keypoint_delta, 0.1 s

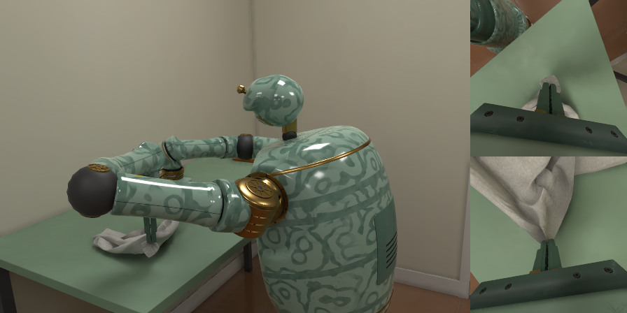R -217 494 1265, -3 100 4, -89 -5 46, 2. L -240 456 1003, -3 100 1, -98 -3 -19, 2. Base. Camera 548, -1 24 97, 100 5 0

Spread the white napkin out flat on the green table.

R509471508485500507493498503 L494477509492499509484500503 B500500500
